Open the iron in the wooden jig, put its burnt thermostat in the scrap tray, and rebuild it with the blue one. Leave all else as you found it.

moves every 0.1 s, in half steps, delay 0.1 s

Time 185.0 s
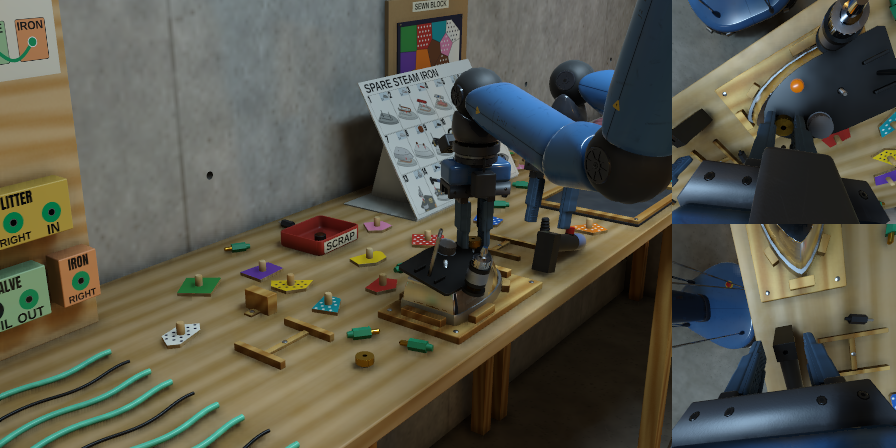C519 R585614571483596480424500565048e657561533 L550613546500600500402500482022e580561473

L500506500
hold
hold
L500502500500542500500
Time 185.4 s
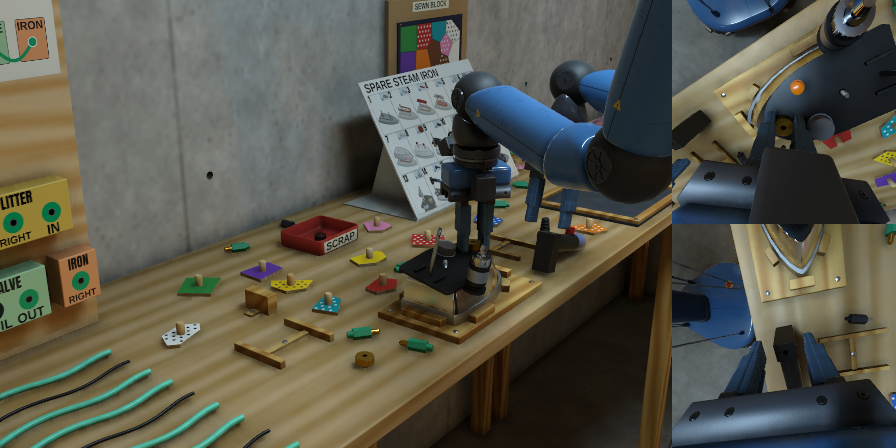C519 R585614571483596480424500565048e657561533 L550614546500600500402500482022e581560473

L500500500500586500500
L500500500500602500500
L498500499501604498500
L498500499501604498500
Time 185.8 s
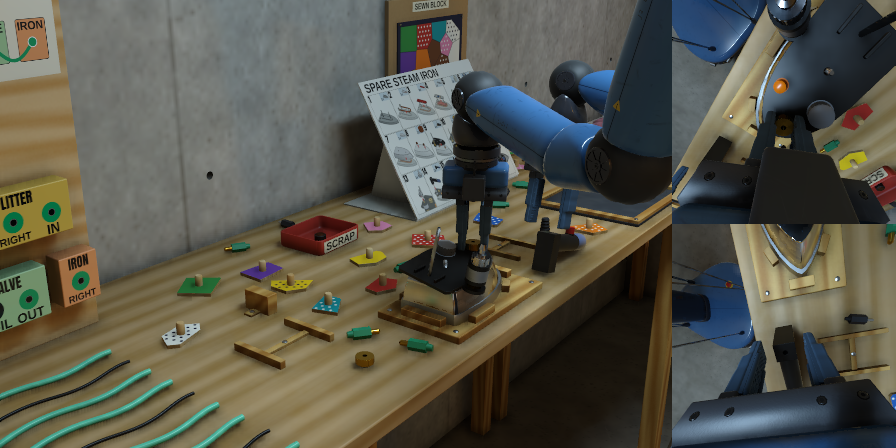C519 R585614571483596480424500565048e657561533 L550614546499600500405500532022e581561473

L500500500500604500500
L500500500500602500500
L500500500498602499500
L500500500500604500500
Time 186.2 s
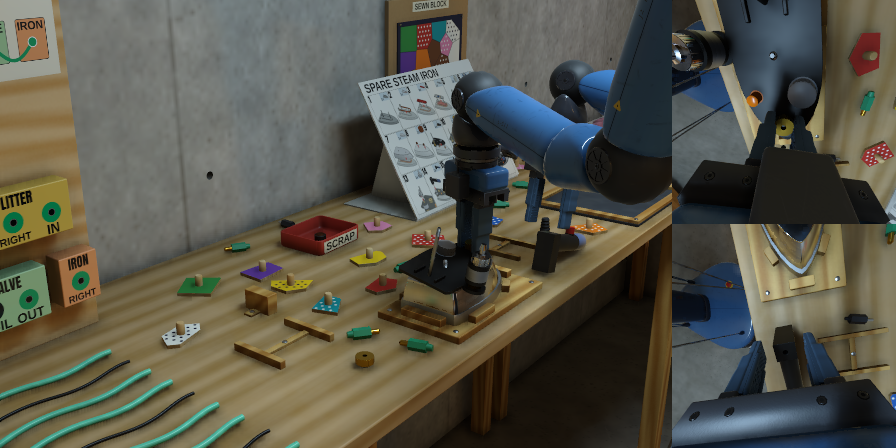C519 R585614571483596480424500565048e657561533 L550614546500600500455500589022e581561473

L500500500500604500500
L500500500498604499500
L500500500500604500500
L500500500500602500500
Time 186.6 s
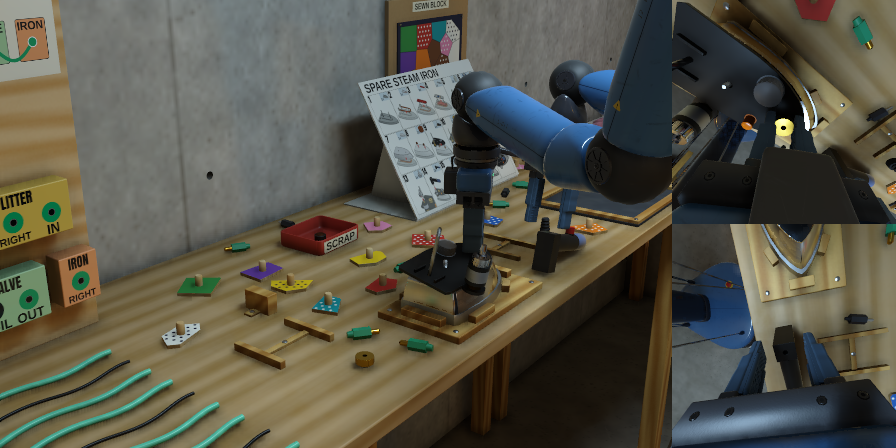C519 R585614571483596480424500565048e657561533 L550614546500600500532500595022e581561473

L500500500498602499500
L500500500500604500500
L500500500500604500500
L500500500500602500500
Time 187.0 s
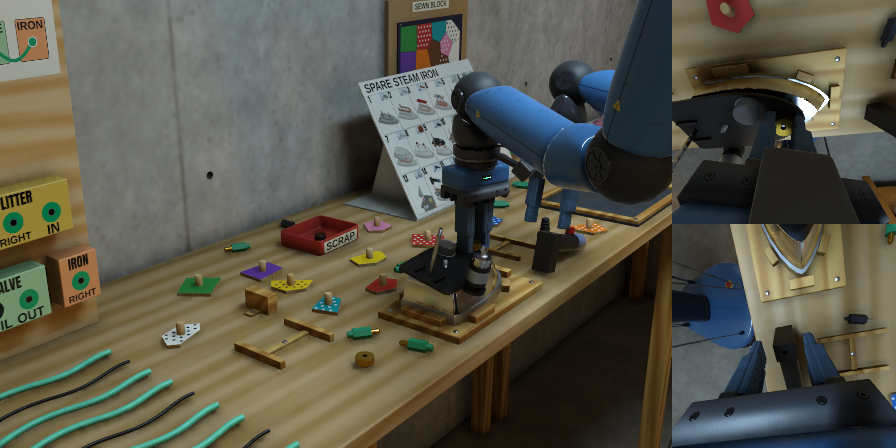C519 R585614571483596480424500565048e657561533 L550614546500600500589500545022e581561473

L500500500500602500500
L500500500498604499500
L500500500498604499500
L500500500501602498500
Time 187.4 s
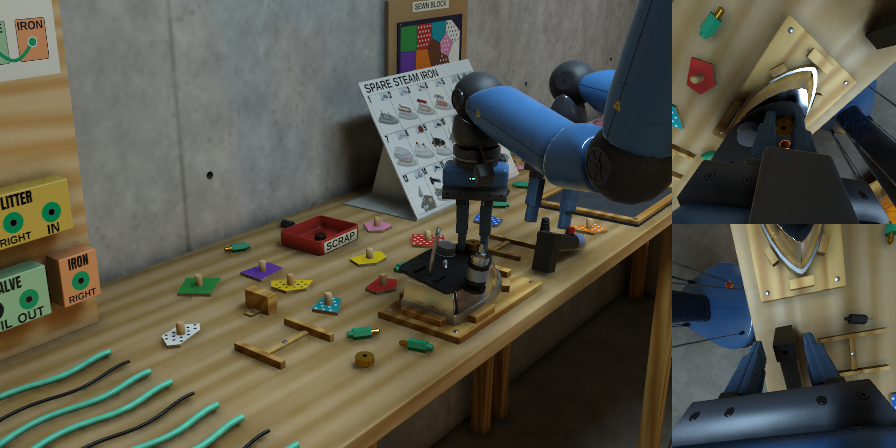C519 R585614571483596480424500565048e657561533 L550614546500600500595500469022e581561473

L500500500501602498500
L500500500500604500500
L500500500500604500500
L500500500500602500500
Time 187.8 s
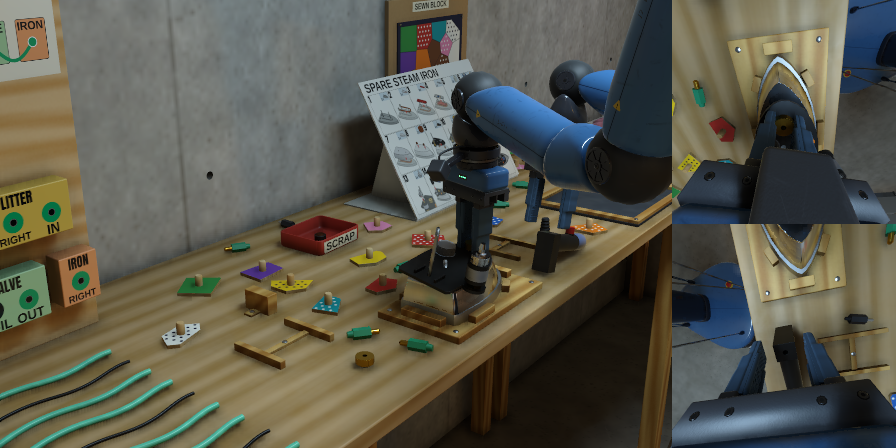C519 R585614571483596480424500565048e657561533 L550614546500600500545500411022e581561473

L500500500498602499500
L500500500498604499500
L500500500500604500500
L500500500500602500500
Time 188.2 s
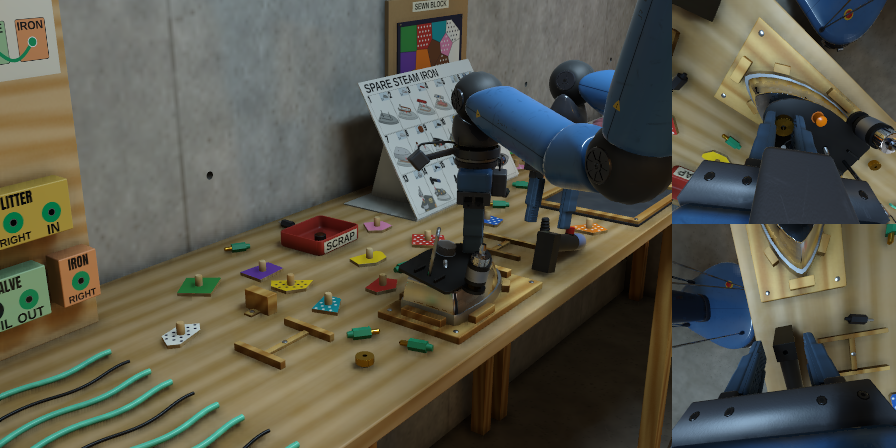C519 R585614571483596480424500565048e657561533 L550614546500600500470500405022e581561473

L500500500500596500510
L500500500500560500509
hold
L500500500498504499500
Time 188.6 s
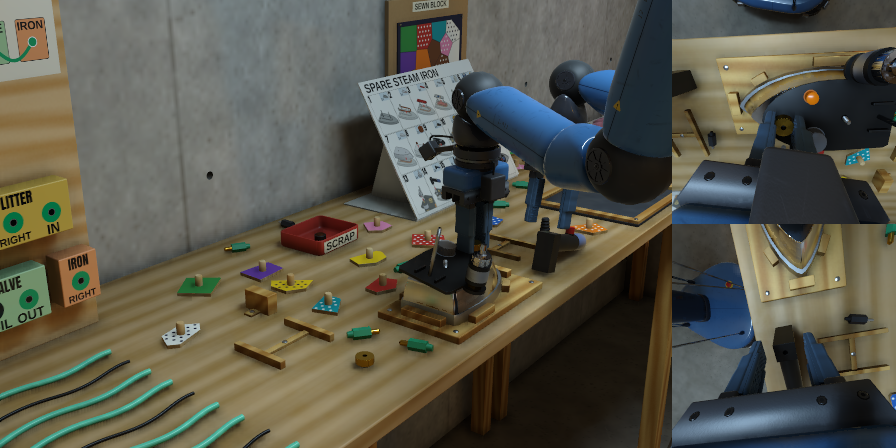C519 R585614571483596480424500565048e657561533 L550614546499600500419500442025e581561473

hold
hold
hold
hold
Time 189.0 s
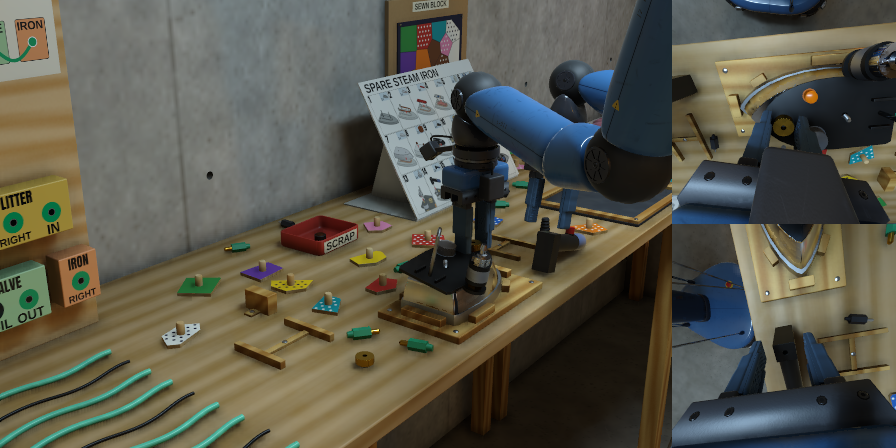C519 R585614571483596480424500565048e657561533 L550615546500600499417500444031e580560473

L500500500502456501500
L500500500502412501500
L500498500500398500500
L500498500500398500500
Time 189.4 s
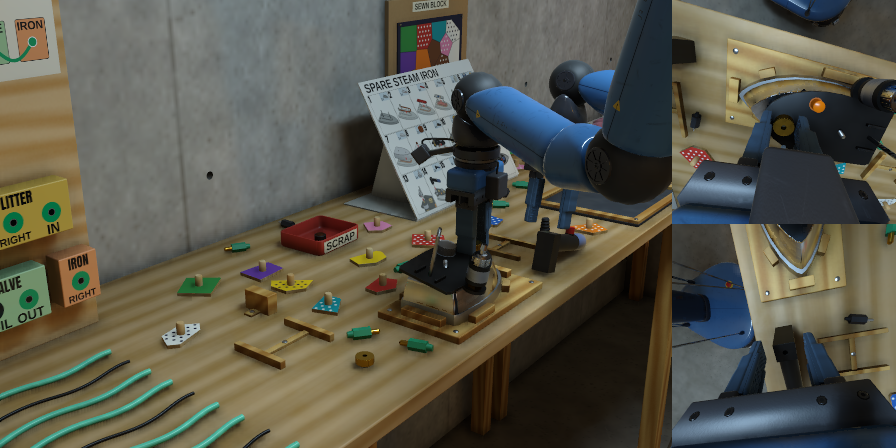C519 R585614571483596480424500565048e657561533 L550615546500600500448500415031e581561473

L500500500500398500500
L500500500500398500500
L499500497500396500500
L499500497500396500500
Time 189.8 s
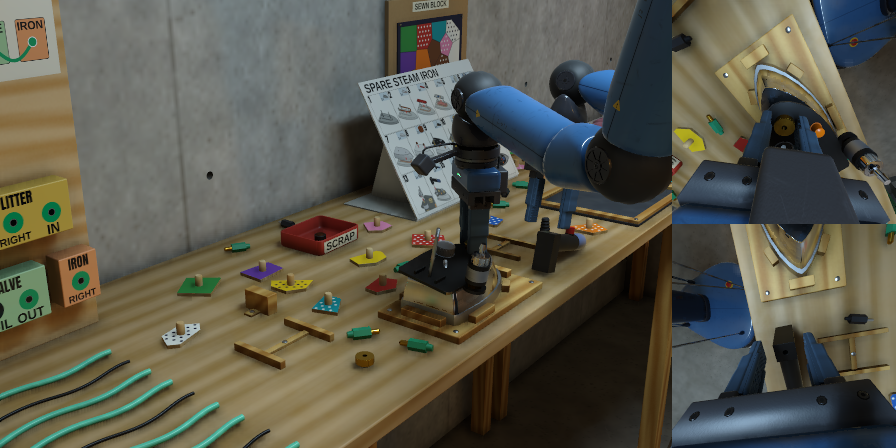C519 R585614571483596480424500565048e657561533 L550614547500600501523501403031e581561473

L498502499498398499500
L498502499498398499500
L498500499500396500500
L501500498499396502500
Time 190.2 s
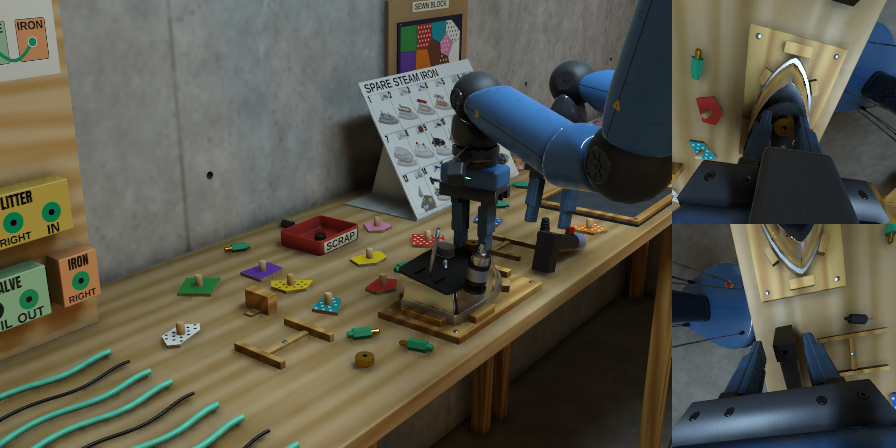C519 R585614571483596480424500565048e657561533 L550614546500600500585500447031e580561473

L501502498497398501500
L498502499498398499500
L498500499500396500500
L498500499500396500500
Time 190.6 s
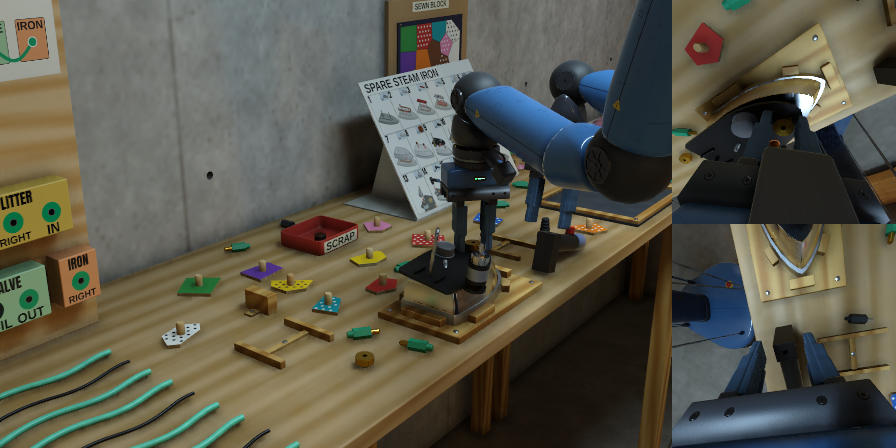C519 R585614571483596480424500565048e657561533 L550614546500600500598500522031e580561473

L501500498500398500500
L500500500500398500500
L500500500500396500500
L500498500500396500500
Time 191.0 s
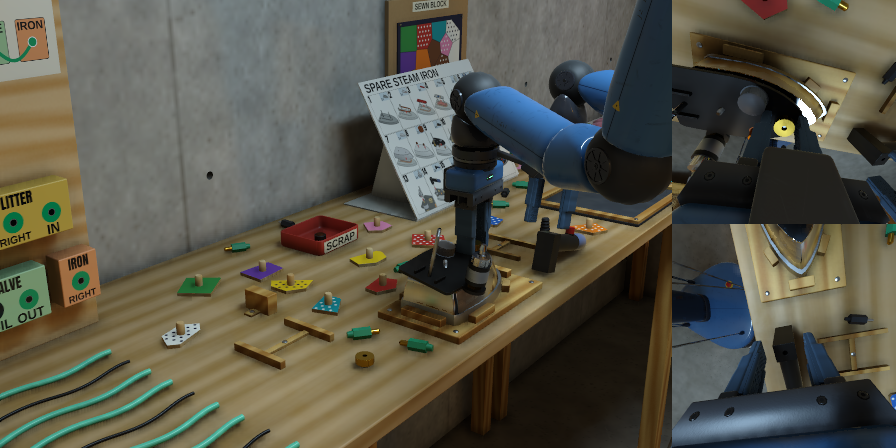C519 R584614571483596480424500565048e657561533 L550615546500600500553500585031e581561473

L502498501500398500500
L500500500500398500500
L500500500500398500500
L498500499500396500500
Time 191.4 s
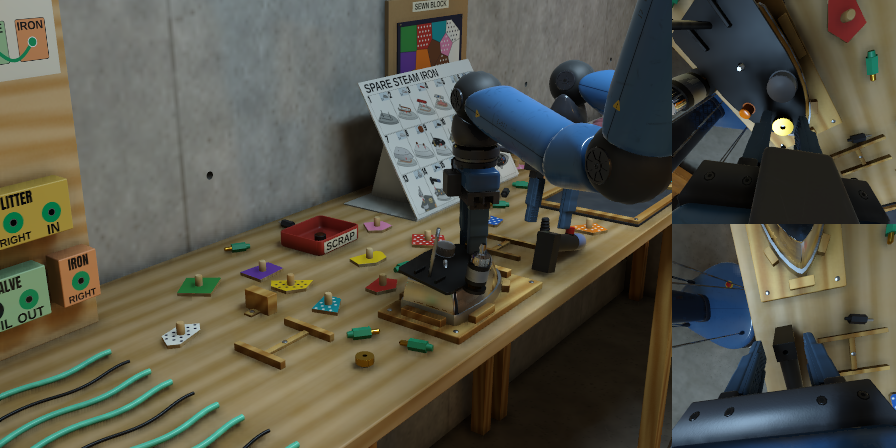C519 R585614571483596480424500565048e657561533 L550614546500600501478499598031e581561473

L499502497497396501500
L499502497498398499500
L500500500500398500500
L498500499499396502486
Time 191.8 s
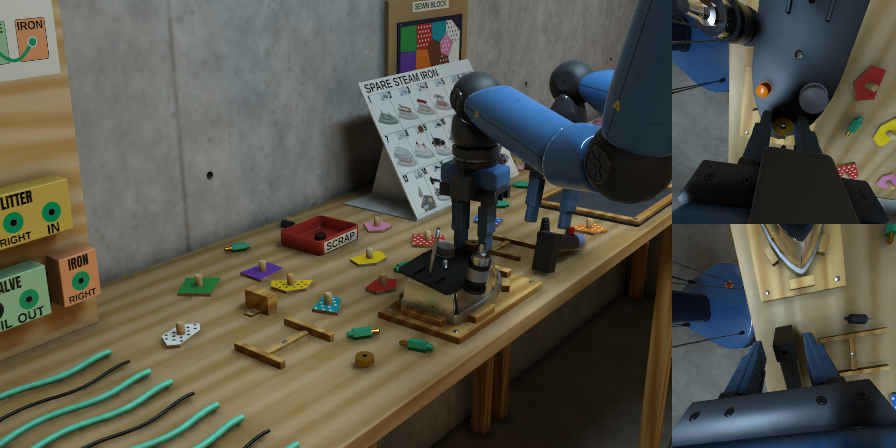C519 R585614571483596480424500565048e657561533 L550614546501600500416500554031e580561473

L498500499499396502500
L500500500500412500500
L500500500500486500500
L501502498500566500500
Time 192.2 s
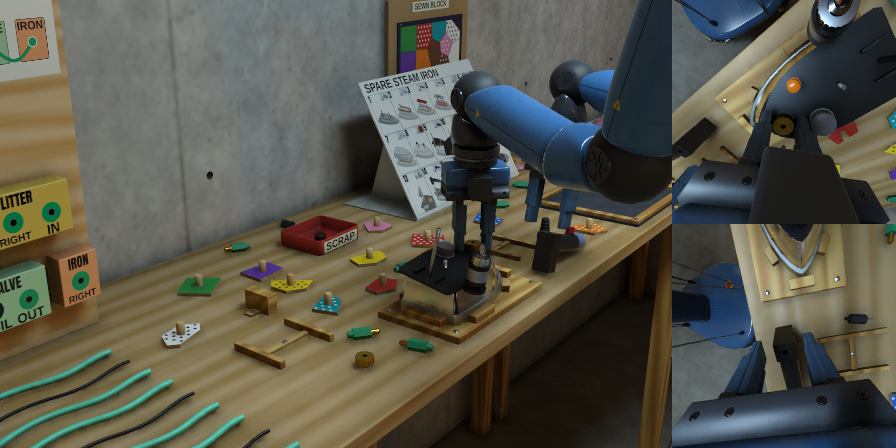C519 R585614571483596480424500565048e657561533 L550614546500600500400500492031e580561473

L500502500501604498500
L500500500501610498500
L499500502500610500500
L499500502500612500500
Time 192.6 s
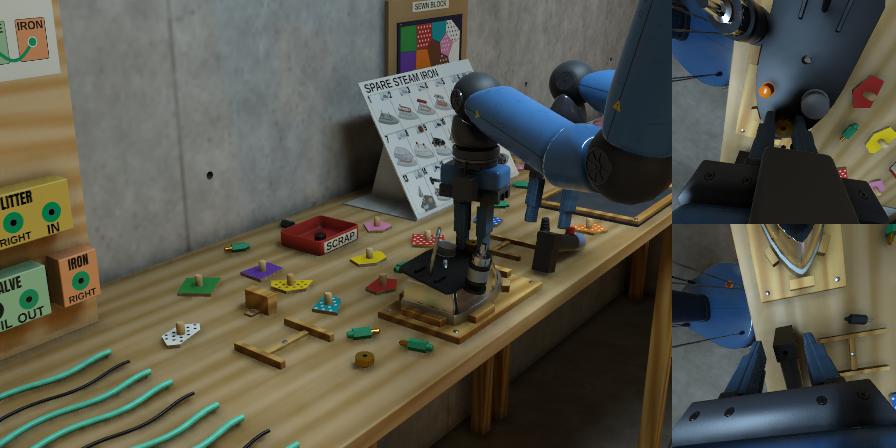C519 R585614571483596480424500565048e657561533 L550614546500600500422500563023e581561473

L502500501500610500493
L502500501501610498500
L502500501501610498500
L500500500500610500500
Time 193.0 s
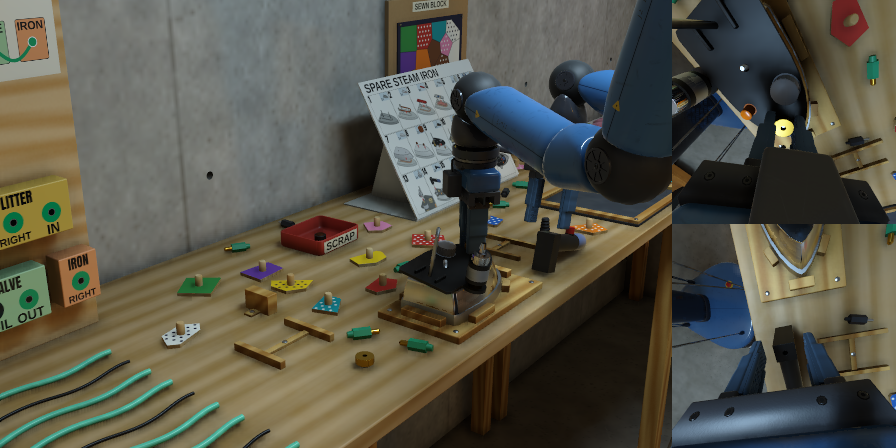C519 R584614571483596480424500565048e657561533 L550614546500600500495500600023e581561473

L500500500500610500500
L501500498500610500500
L501500498500610500500
L501500498498612499500
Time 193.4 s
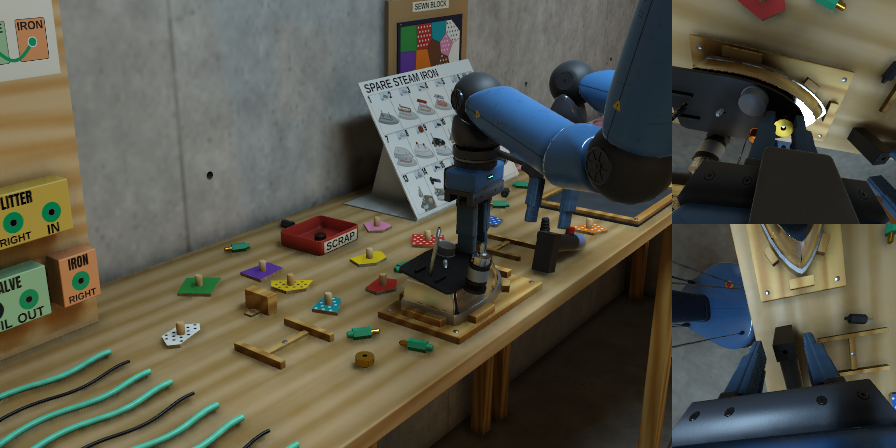C519 R585614571483596480424500565048e657561533 L550614546500600501570500571023e581561473

L501500498498612499500
L501500498500610500500
L499500497500610500500
L499500497500610500500
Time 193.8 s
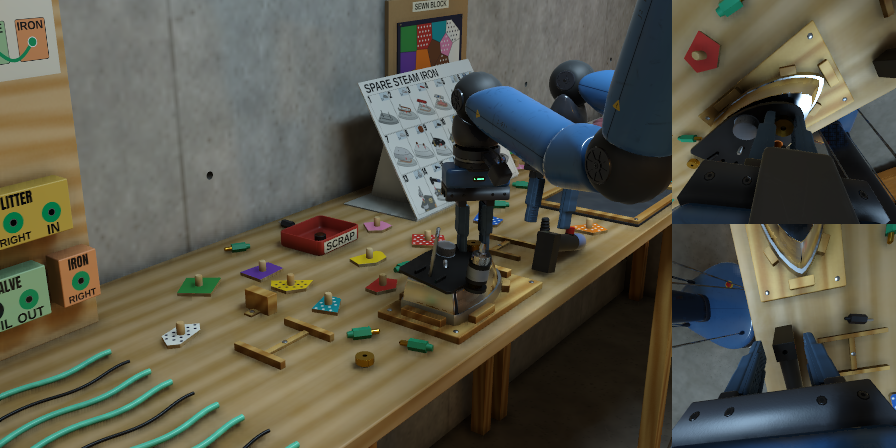C519 R585614571483596480424500565048e657561533 L550615546500600500600500495023e581561473

L498500499500610500500
L498500499500610500500
L498500499500610500500
L498500499500610500500
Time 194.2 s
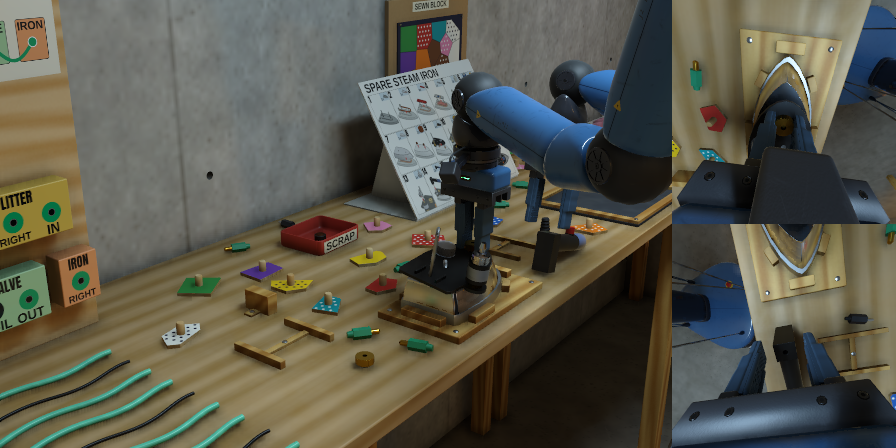C519 R585614571483596480424500565048e657561533 L550615546500600500563500422022e581561473

L498500499500610500500
L498500499500610500500
L498500499498610499500
L498500499498610499500
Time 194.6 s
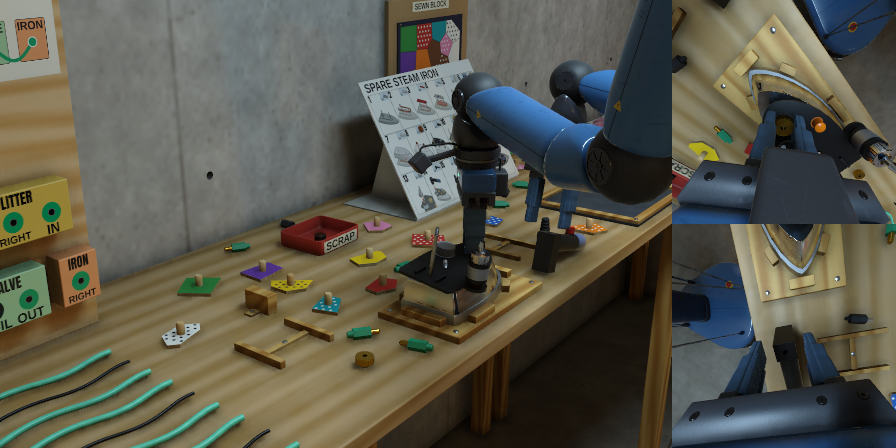C519 R585614571483596480424500565048e657561533 L550615546500600500484500401022e581561472

L498500499500610500500
L497500501500604500510
L499500502500564500509
L499500502500522500500
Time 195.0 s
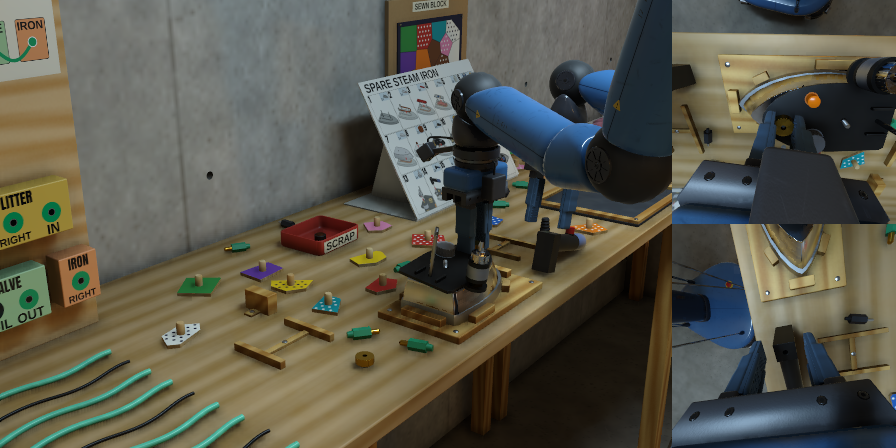C519 R585614571483596480424500565048e657561533 L550615546500600500420500440022e581561473

hold
L500498500
hold
hold
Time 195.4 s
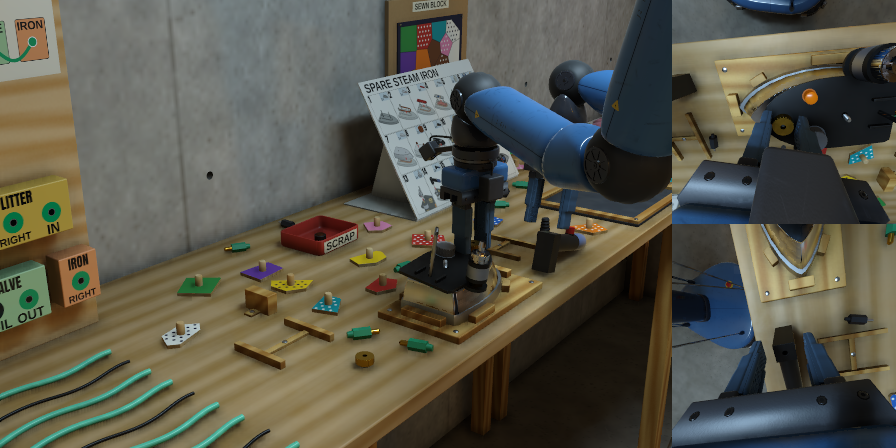C519 R584614571483596480424500565048e657561533 L550615546500600500418500443031e580561473

hold
hold
hold
L500500500500454500500
L500500500500406500500
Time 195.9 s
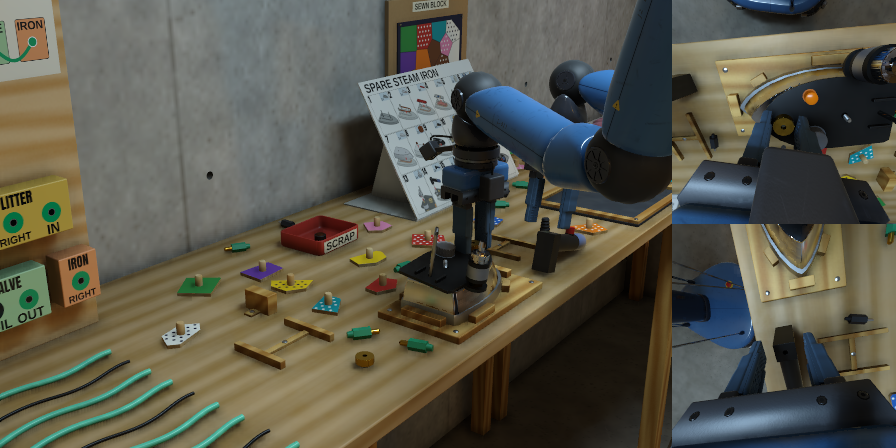C519 R585614571483596480424500565048e657561533 L550615546500600500418500443031e581561473

L500500500500392500500
L500498500502392501500
L500498500502390501500
L501500498500388500500
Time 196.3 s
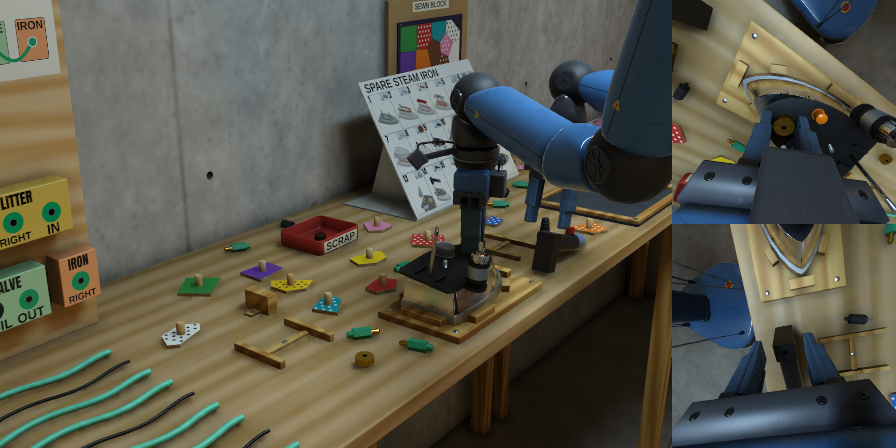C519 R585614571483596480424500565048e657561533 L550614546500600500479500402031e581561473

L501500498498390499500
L500500500498390499500
L500500500500390500500
L500500500500390500500
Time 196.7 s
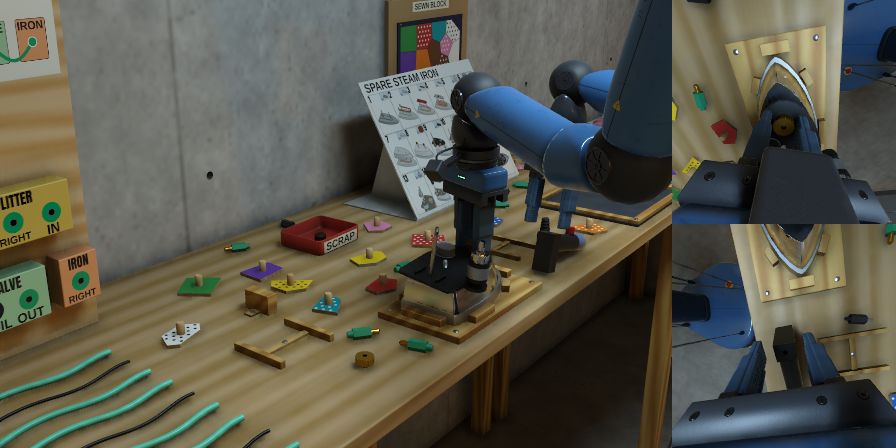C519 R585614571483596480424500565048e657561533 L550615546500600500559500419031e581561473

L500500500500390500500
L500500500500390500500
L501500498500390500500
L501500498500390500500
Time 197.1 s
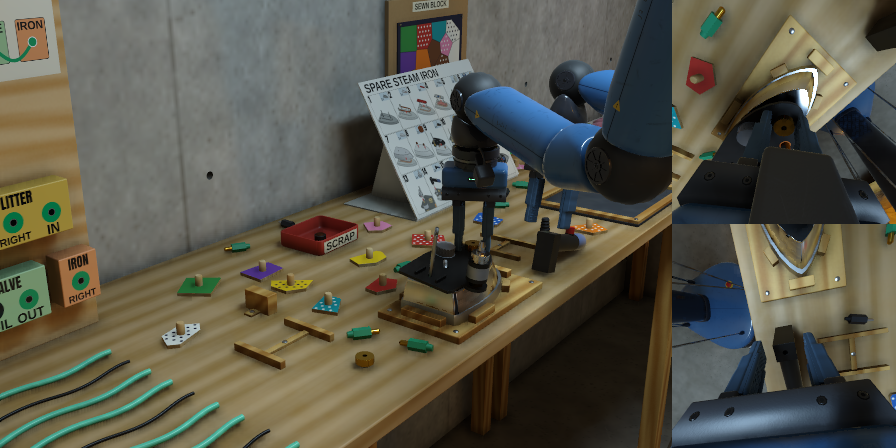C519 R585614571483596480424500565048e657561533 L550615546500600501600500490031e581561473

L500498500500390500500
L500498500498390499500
L500500500498390499500
L500500500500390500500
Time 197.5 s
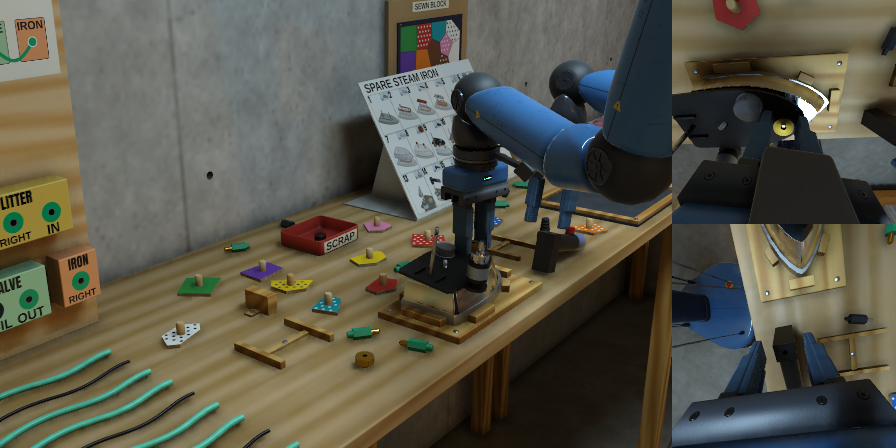C519 R585614571483596480424500565048e657561533 L550614546500600500574500567031e581561473

L500500500500390500500
L500500500500390500500
L500498500500390500500
L500498500500390500500
